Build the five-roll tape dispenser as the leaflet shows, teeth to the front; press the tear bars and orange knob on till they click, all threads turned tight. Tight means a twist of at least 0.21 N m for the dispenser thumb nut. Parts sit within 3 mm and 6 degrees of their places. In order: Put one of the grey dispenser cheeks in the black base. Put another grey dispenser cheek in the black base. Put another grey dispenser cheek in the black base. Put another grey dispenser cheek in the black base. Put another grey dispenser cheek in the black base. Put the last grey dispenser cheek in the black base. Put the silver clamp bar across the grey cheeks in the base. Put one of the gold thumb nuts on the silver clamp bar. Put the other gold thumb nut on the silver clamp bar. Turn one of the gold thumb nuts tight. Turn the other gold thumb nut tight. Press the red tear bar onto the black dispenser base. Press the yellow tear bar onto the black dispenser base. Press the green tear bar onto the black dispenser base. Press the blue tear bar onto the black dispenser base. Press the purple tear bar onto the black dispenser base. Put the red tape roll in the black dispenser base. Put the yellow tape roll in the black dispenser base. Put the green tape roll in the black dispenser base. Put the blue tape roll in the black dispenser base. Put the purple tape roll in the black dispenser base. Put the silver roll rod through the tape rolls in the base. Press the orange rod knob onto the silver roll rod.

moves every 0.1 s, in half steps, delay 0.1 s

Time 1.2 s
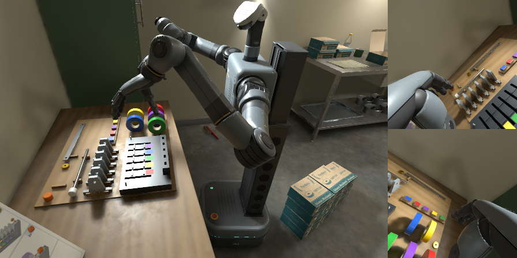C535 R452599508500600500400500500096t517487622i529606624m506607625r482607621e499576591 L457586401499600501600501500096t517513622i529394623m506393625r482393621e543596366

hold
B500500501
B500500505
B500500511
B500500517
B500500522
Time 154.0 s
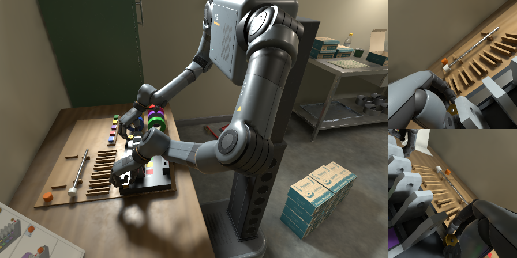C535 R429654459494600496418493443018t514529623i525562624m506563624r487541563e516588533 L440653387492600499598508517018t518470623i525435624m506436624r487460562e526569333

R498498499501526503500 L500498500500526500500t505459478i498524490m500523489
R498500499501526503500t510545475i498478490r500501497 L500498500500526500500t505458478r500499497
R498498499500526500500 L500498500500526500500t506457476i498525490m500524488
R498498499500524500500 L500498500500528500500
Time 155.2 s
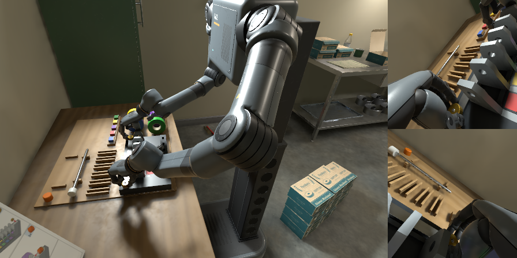C535 R429655458493600501400493494018t512529623i525562624m506564624r486542556e530598511 L440653387492600504592509462017t521470623i525435625m506438624r487458557e523559327

hold
hold
R500500500t514545475m500476487
Lt500457476
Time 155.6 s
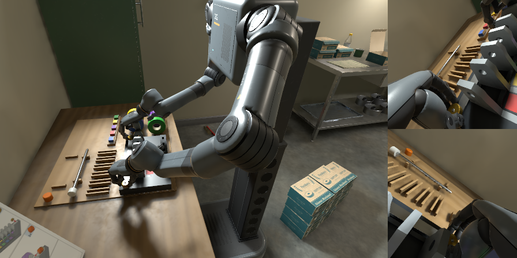C535 R429655459493600501401493491018t513529623i525562624m506564624r486542556e530598512 L440653387492600503593509464017t520470623i525435625m506437624r486457557e524560327

R500500500500506500500
R497500501500514500500
R499498502500522500500e504504478
R499498502500526500500e494502487
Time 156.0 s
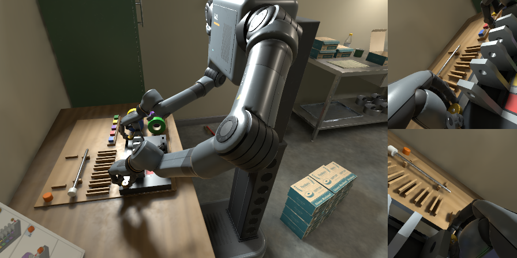C535 R429655458493600501400493495017t519530623i525561624m506564624r486542556e530598510 L440653387492600504593509464017t520470623i525435625m506437624r486457557e524560327

R499500502499522502500t507544476e491502497
hold
R501498503500504500500
Lt499457476
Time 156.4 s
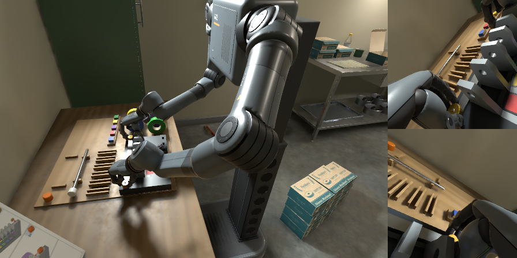C535 R429655458492600502401492509017t518530623i525561624m506564624r486542556e529598508 L440653387492600504593509465017t520470623i525435625m506437624r486457557e524560327

hold
Rt504526490i499488496m500485494 Lt498474490i499515495m500513495
Rt500503500i500499500m500498500 Lt500497500i500502500m500502500
R499500504t500499500i500501500m500501500 Lt500501500i500499500m500499500
R499500504500498500500t500499500i500501500m500501500 L499500502500498500500t500501500i500498500
R501502504500494500500t501500499i500502499m500502499 L499500502500494500500t500501499i500498499m500498499
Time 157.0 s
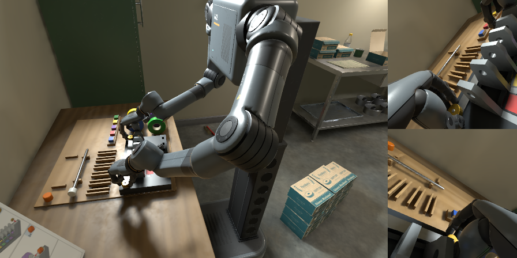C535 R429655458493600502401493509021t518527623i525562624m506566625r486542556e529598508 L440653387492600504593509464021t520472624i525434625m506436625r486457557e524560327

R501502504500490500500t500499499i500502499m500503499 L499500502500490500500t500501500i500497500m500498500
R501500504500486500500t500493500i501509500m500508500r500499503 L499500502500486500500t499506500i501494500m500493500r500501503
R501500503500486500500t499491500i501512501r500499505 L499498502500486500500t497506500i500496500m500493500r500502506
R500498500500488500500t498493501i501509501r500500506 L499496502500488500500t497504500m500496500r500503507
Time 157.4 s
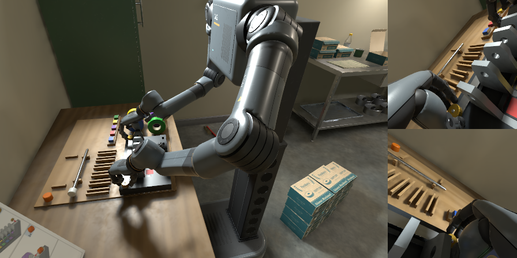C535 R429655459493600502400493502028t518524623i525567623m506570624r487542557e528598511 L440653387492600503595509471027t520475623i526430625m506433625r486457557e525561328

R501494498500490500500t499498500i500503500r500499506 L500494500500492500500t498500500r500501506
R501488498t499501500i500499500r500499505 L501488498500496500500i500501500r500500504
R501478498t500502500 L503476497
R485476507501496498500r500500502 L514460486498502499500
